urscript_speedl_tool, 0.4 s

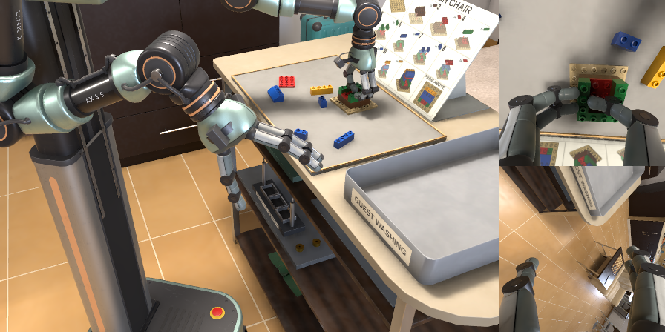R 24 469 605, 61 77 -17, 77 -63 -12, 126, tips 0 -75 146, 12 74 147, -12 74 147. L 277 664 1229, 1 100 1, -40 0 92, 10, tips 0 16 128, 12 -11 129, -12 -11 129. Base. Camera 712, -2 59 81, 100 3 0

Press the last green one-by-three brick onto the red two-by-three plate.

speedl(in_tool([0.002, 0.002, 0.003, 0.00, 0.00, 0.00]), a=5) # right
rq_move(0) # right
set_thumb([0.000, 0.000, 0.000]) # right
set_index([0.000, 0.000, 0.000]) # right
set_middle([0.000, 0.000, 0.000]) # right
speedl(in_tool([-0.004, 0.000, -0.017, 0.00, 0.00, 0.00]), a=5) # left
rq_move(255) # left
set_thumb([0.000, 0.002, 0.004]) # left
set_index([0.000, -0.004, 0.000]) # left
set_middle([0.000, -0.007, 0.000]) # left
set_base([0.000, 0.000, 0.000])
